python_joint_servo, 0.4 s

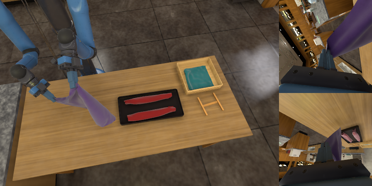R joints -12 1 124 22 -83 -42, 519 -41 280, 54 49 -69, -79 57 -21, 2. L joints -9 20 137 -7 -89 61, 598 160 509, 93 -2 -37, -30 54 -78, 2. Torso joints 799. Base. Camera 991 387 1121, -44 7 -90, 20 98 -2
right.servo_j([-0.201, 0.021, 2.161, 0.386, -1.452, -0.732])
right.gripper.move(0.002)
left.servo_j([-0.160, 0.346, 2.399, -0.125, -1.559, 1.060])
left.gripper.move(0.002)
torso.move(0.799)
base.move(0.000, 0.000, 0.000)

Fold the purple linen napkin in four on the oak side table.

right.servo_j([-0.185, 0.044, 2.172, 0.376, -1.512, -0.758])
right.gripper.move(0.000)
left.servo_j([-0.128, 0.315, 2.411, -0.063, -1.503, 1.158])
